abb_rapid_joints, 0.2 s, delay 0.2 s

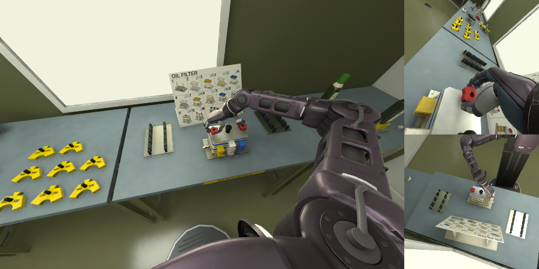R joints 81 66 -92 101 104 -48 -34, 483 -218 147, 0 0 -100, 50 87 0, 31, tips 12 18 104, 21 61 105, 5 62 105, -8 36 47, -18 35 43. Torso joints 735. Base. Head -20 50. Camera 123 -28 602, 60 -22 -77, -34 -94 0
MoveAbsJ [80.7,65.8,-91.8,100.6,104.2,-48.3,-33.7], vmax, fine, tool0;
g_MoveTo 31.3;
Set_thumb [11.6,17.7,104.2];
Set_index [20.6,60.8,105.1];
Set_middle [4.9,62.3,105.4];
Set_ring [-8.4,35.8,47.1];
Set_little [-18.3,34.8,43.1];
Set_torso [735.1];
Set_base [0.0,0.0,0.0];
Set_head [-20.1,50.0];

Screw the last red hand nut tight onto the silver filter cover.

MoveAbsJ [78.0,68.1,-90.6,117.6,56.6,-52.5,42.8], vmax, fine, tool0;
g_MoveTo 16.6;
Set_thumb [16.8,58.2,84.4];
Set_index [17.6,38.7,98.0];
Set_middle [4.3,39.4,96.1];
Set_ring [-8.5,36.0,47.0];
Set_little [-18.0,34.9,43.2];
Set_base [0.0,-0.1,0.0];
